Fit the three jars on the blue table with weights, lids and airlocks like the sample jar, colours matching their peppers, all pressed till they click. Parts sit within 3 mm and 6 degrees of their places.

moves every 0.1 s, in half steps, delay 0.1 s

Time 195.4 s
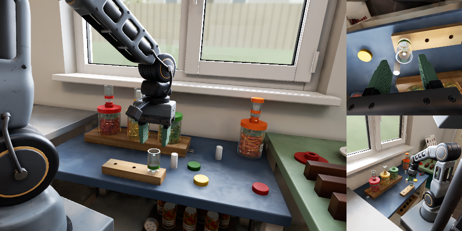C515 R488557383500600500403500524050e437464330

hold
R500516500500500500494
R500534500
R500550500
R501554501
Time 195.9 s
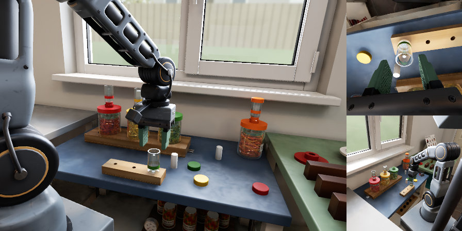C515 R488560383500600500403500524046e438464331

R500546500
R500532500
R500516500
hold
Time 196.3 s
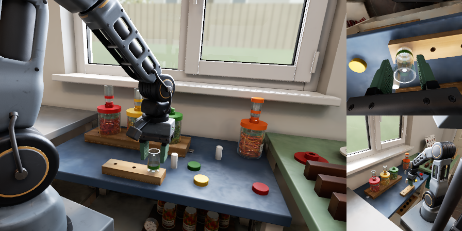C515 R488569383500600500403500525044e443465336

hold
R500498500500500500476
hold
hold
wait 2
